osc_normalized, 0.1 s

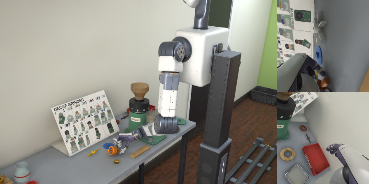R 438 -370 291, 0 0 -100, 82 57 0, 96, tips 15 -28 113, 21 122 114, 4 123 115, -12 123 112, -29 119 91. L 379 256 14, 15 71 -69, -98 21 0, 18, tips 15 -24 125, 16 -70 126, 6 -44 74, -10 -40 66, -21 -39 60. Base. Camera -642 1353 961, 58 -73 -36, -77 -63 3

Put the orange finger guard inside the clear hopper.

[0.000, 0.000, 0.000, 0.000, 0.000, 0.000, -1.00, 0.000, 0.000, 0.000, 0.000, 0.000, 0.000, 0.000, 0.000, 0.000, 0.000, 0.000, 0.000, 0.000, 0.000, 0.000, 0.000, 0.000, 0.000, 0.000, 0.000, 0.000, 0.67, 0.000, -0.019, 0.000, 0.000, 0.019, 0.000, 0.000, 0.000, 0.000, 0.000, 0.000, 0.000, 0.000, 0.000, 0.000, 0.000, 0.000, 0.000]
